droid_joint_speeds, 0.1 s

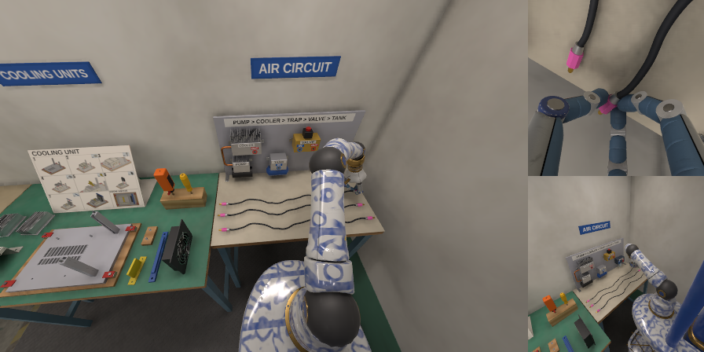R joints 7 61 -42 71 21 52 -44, 544 -368 45, -9 -33 -94, 99 2 -10, 9, tips 0 -18 146, 7 6 142, -6 7 144. Torso joints 559. Base. Camera 21 143 735, 69 -6 -72, -9 -100 0

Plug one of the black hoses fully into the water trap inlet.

[-0.02, -0.26, 0.17, 0.30, -0.13, -0.32, -0.58, 1.00, 0.000, 0.001, -0.010, 0.000, 0.000, 0.000, 0.000, 0.000, 0.000, 0.000, 0.000, 0.000, 0.00]
